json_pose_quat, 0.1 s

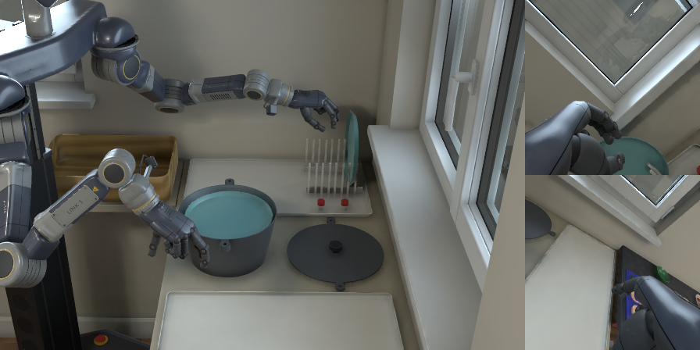R 503 -197 256, 0 0 -100, 98 17 0, 96, tips 15 -13 123, 24 106 124, 6 106 125, -10 40 66, -21 39 60. L 564 524 252, 43 29 -86, -81 -30 -51, 18, tips 15 -31 124, 24 -63 125, 6 -64 125, -10 -40 66, -22 -40 59. Base. Camera 1192 -1251 1206, -36 78 -51, 90 43 1
{"right": {"position": [0.503, -0.197, 0.256], "rotation": [0.001, 0.642, 0.766, 0.000], "gripper": 0.096, "thumb": [0.015, -0.013, 0.123], "index": [0.024, 0.106, 0.124], "middle": [0.006, 0.106, 0.125], "ring": [-0.010, 0.040, 0.066], "little": [-0.021, 0.039, 0.060]}, "left": {"position": [0.564, 0.524, 0.252], "rotation": [0.249, -0.802, 0.534, -0.100], "gripper": 0.018, "thumb": [0.015, -0.031, 0.124], "index": [0.024, -0.063, 0.125], "middle": [0.006, -0.064, 0.125], "ring": [-0.010, -0.040, 0.066], "little": [-0.022, -0.040, 0.059]}, "base": [0.000, 0.000, 0.000]}

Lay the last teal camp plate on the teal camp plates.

{"right": {"position": [0.503, -0.196, 0.256], "index": [0.024, 0.106, 0.125]}, "left": {"position": [0.576, 0.572, 0.257], "rotation": [0.294, -0.788, 0.528, -0.118], "thumb": [0.015, -0.030, 0.124], "little": [-0.021, -0.040, 0.059]}}
